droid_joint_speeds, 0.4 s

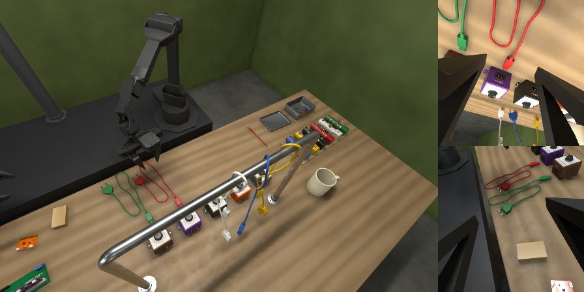R joints 50 -16 139 101 25 61, 246 -118 216, 20 88 -43, 98 -18 9, 66. L joints 53 -6 123 -26 53 79, 317 245 138, 39 5 -92, -20 98 -3, 48. Camera 763 170 782, -47 40 -79, 56 82 8

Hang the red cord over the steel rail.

[0.00, 0.00, 0.00, 0.00, 0.00, 0.00, 0.00, 0.21, 0.29, 0.16, 0.07, -0.23, 0.41, 0.28]
